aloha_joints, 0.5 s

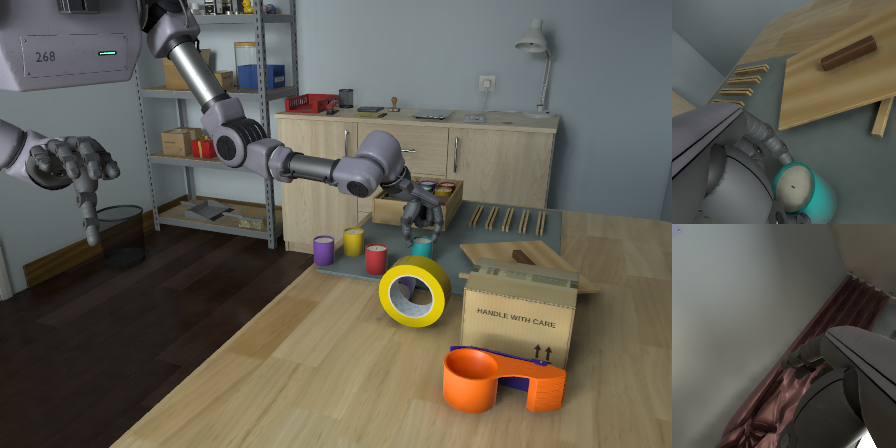R joints -17 9 140 146 36 -149, 475 -245 296, 80 -29 -53, 53 -7 84, 96, tips 15 -12 123, 26 105 124, 5 106 125, -16 106 122, -40 102 103. L joints 30 3 59 -31 -74 69, 602 394 64, 0 0 -100, -42 -91 0, 27, tips 15 -17 124, 23 -76 126, 5 -43 74, -11 -40 66, -27 -38 60. Torso joints 459. Base. Camera 1071 -591 496, -54 77 -35, 82 57 -2
[0.526, 0.059, 1.027, -0.542, -1.289, 1.201, 0.28, 0.015, -0.017, 0.124, 0.023, -0.076, 0.126, 0.005, -0.043, 0.074, -0.011, -0.040, 0.066, -0.027, -0.038, 0.060, -0.299, 0.157, 2.449, 2.546, 0.626, -2.604, 1.00, 0.015, -0.012, 0.123, 0.026, 0.105, 0.124, 0.005, 0.106, 0.125, -0.016, 0.106, 0.122, -0.040, 0.102, 0.103, 0.459, 0.000, 0.000, 0.000]

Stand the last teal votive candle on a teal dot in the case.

[0.528, 0.060, 1.077, -0.534, -1.332, 1.173, 0.09, 0.016, -0.037, 0.121, 0.021, -0.057, 0.122, 0.005, -0.043, 0.070, -0.011, -0.040, 0.063, -0.027, -0.038, 0.057, -0.298, 0.156, 2.448, 2.546, 0.625, -2.606, 1.00, 0.015, -0.012, 0.123, 0.026, 0.105, 0.124, 0.005, 0.106, 0.125, -0.016, 0.106, 0.122, -0.040, 0.102, 0.103, 0.459, 0.000, 0.000, 0.000]
